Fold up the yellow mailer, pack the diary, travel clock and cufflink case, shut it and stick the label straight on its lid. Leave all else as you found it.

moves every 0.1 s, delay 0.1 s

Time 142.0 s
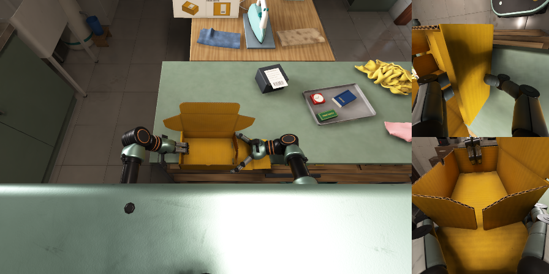C566 R527684316407537502502500600126t500413638i512585640m488583641e573621247 L475681315561579510421560509012t500514628i512484630m488486632e437622231 E500566

Rt500507504i500491505m500492504 Li500514491m500517489
Rt500508504i500489505m500491504 L501499499500500502500t500486493i500514491m500517489
L501501499501499512500t500485493i500516490m500519488
Rt500507503m500493503 L501503499501497517500
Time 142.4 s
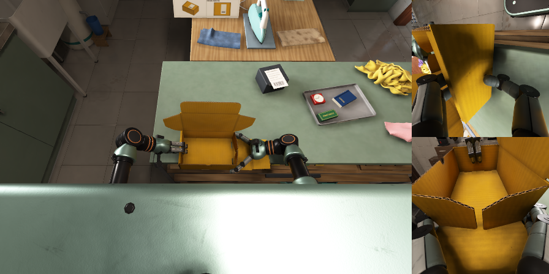C566 R527684316407537502502500600126t500414638i512583641m488581642e574621246 L474681315565576509424564510012t500513627i512483631m488485632e438622231 E500566

Rt500506503i500492504 L499504499500497518500i500514491m500517489
L498502500500498514500t500484490i500513492
Rt500507504i500490505m500492504
Rm500491504 Lt500486491i500509495m500513492
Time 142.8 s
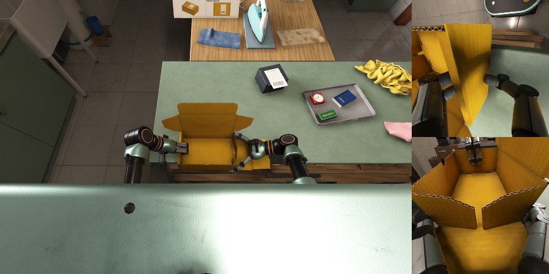C566 R526684316407537503503500600126t500414638i512582641m488581642e573621247 L473682316546588512411545507009t500513629i512486629m488487630e447622230 E500566

L498500500500500500500t500485491i500510495m500514492
Rt500506503i500491504m500492503 Lt500484490i500511494m500515491
Rt500505502i500494502m500495502
Rt500504502i500496502m500497501 L499502499503500499500t500488492i500508496m500512493
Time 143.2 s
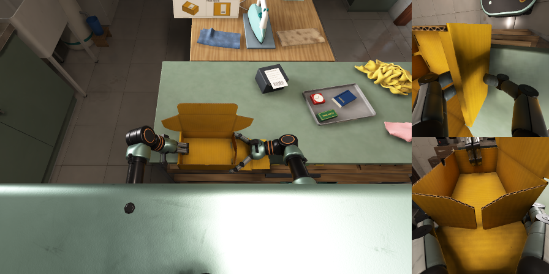C566 R526684316407537503503500600126t500414638i512582642m488580642e573621246 L473683316545589512411544507009t500513629i512486629m488487631e447622230 E500566

Ri500497501m500498501 L499506499508500498500t500491494i500506497m500510494
Rt500505503i500494503m500495502 L499510499511500498500t500493496i500504498m500508495
Rt500507504i500491504m500492504 L500512499512500498500t500496499i500504499m500508497
Ri500490505m500491504 L500513498512500499500t500499502i500504499m500507497
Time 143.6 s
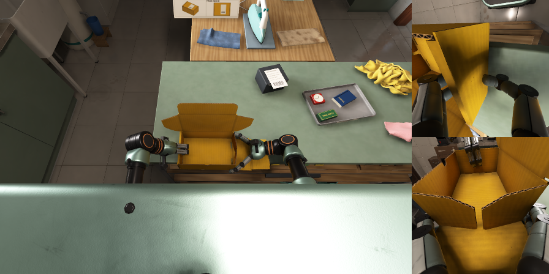C566 R526684316407537503503500600126t500414639i512583641m488582641e573621247 L473684317546586523411545513008t500511625i512485629m488486630e446621224 E500566

L500515498512500499500t500501505
Rt500505503 L500513498508500499500i500503498
Rt500505503i500494503m500494503 L499511497504501500500t500498501i500503499m500506498
Rt500504502i500496502m500497502 L499512497502501500500i500502500
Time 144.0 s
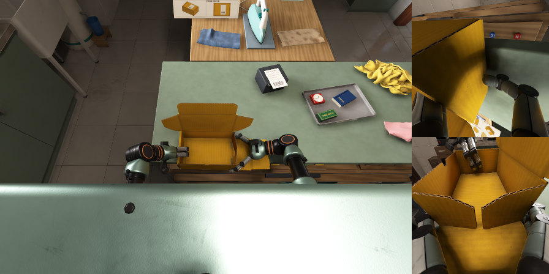C566 R526684316407537503503500600126t500414639i512582641m488581642e573621248 L473686318547581534412543518011t500513628i512484629m488486631e446620221 E500566

Rt500503502i500498501m500499501 Lm500505498
Rt500502501i500499500m500499500 L499511496
Ri500499500m500499500 Lt500498499
Ri500500501m500500499
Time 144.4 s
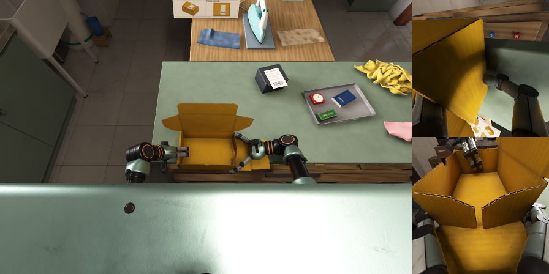C566 R526684316407537503503500600126t500413638i512583641m488582641e573621247 L473686318547582534411543518011t500512628i512483630m488486631e446620221 E500566

Rt500501501i500500501 L501507496t500499500i500502500m500502499
Rt500503502i500497502m500498501 L504500496502502499500t500500501i500499500m500500501
Ri500494503 L507494496502502499500t500501500i500498500m500498500
L509488497t500502500i500496500m500497500
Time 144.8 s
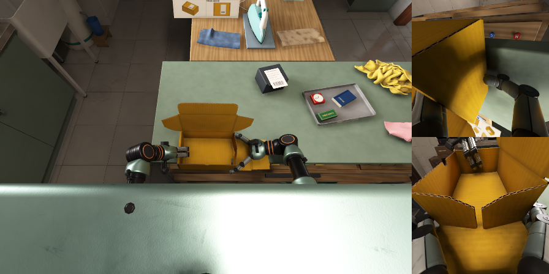C566 R527684315407538502502500600126t500413638i512584641m488582641e574621247 L474685317547582533412543519013t500514629i512482630m488486632e448620219 E500566

Ri500496502 L506485498502501499500t500502499i500495500m500495499
Rt500503502i500497502m500499501 L501487498t500506499i500494500m500492500
Ri500498501m500500501 L497482499500501498500t500506499i500497500
Rt500502501 L495471499498502495500t500506500i500499501m500496500
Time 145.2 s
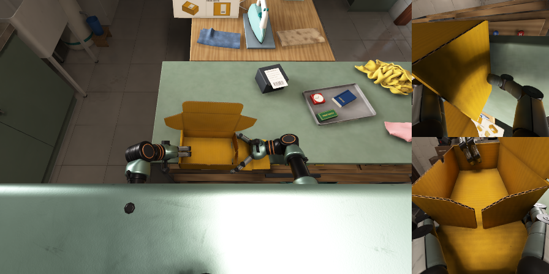C566 R527684316407537502502500600126t500413638i512584641m488582641e573621247 L475680316548581534412543521026t500521629i512477630m488480631e448619218 E500566

Rm500501500 L493463500496503493500t500503500
Ri500499501 L492462499495503492500t500500501
Ri500499500 L494472499496503494500
Rm500500499 L498488499
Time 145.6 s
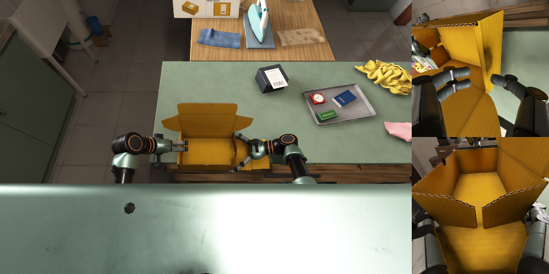C566 R527684316407537502502500600126t500413638i512585640m488584641e573621247 L473664316557578527418553521031t500525629i512477631m488477631e438620221 E500566

L500497499
hold
Rt500502501i500498501
Ri500497502m500499501 Lt500503503i500498503m500497503
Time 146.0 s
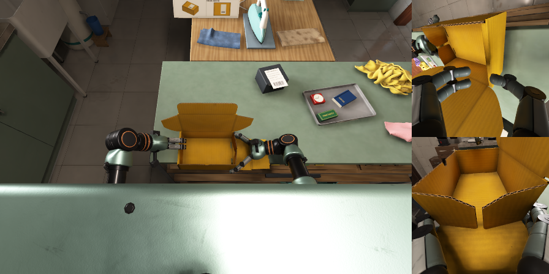C566 R526684316407537502502500600126t500413639i512584640m488584640e573621247 L473663316558577526419554522030t500524630i512477631m488477631e438620221 E500566

Lt500512510i500486511m500486511
Lt500531517i500467517m500467517
Lt500541514i500458513m500458513
Lt500536507i500464505m500463505
